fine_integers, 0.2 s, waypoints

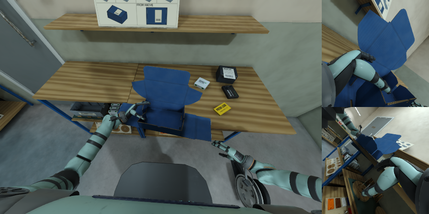R 284 -297 742, 41 49 -77, 49 59 64, 70, tips 13 -2 105, 18 81 105, 4 80 106. L 437 104 867, -16 -99 3, -98 15 -12, 81, tips 13 10 103, 18 -87 105, 3 -90 105. Base. Head 3 49. Camera 128 3 1363, 56 4 -83, 6 -100 -1
28397,-29664,74208,9427,25882,9368,6994,1274,-205,10460,1766,8068,10535,388,8029,10552,43681,10410,86672,10079,-13331,11942,8060,1319,1005,10250,1751,-8738,10482,347,-8963,10530,0,0,0,557,8554

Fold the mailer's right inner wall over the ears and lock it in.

29647,-27691,72702,9281,25915,9468,6970,1281,-196,10462,1761,8093,10528,392,8042,10553,43631,10444,86352,10103,-13189,11875,8060,1118,1009,10251,1752,-8842,10443,-29,-8916,10522,4,-5,-1,561,8555
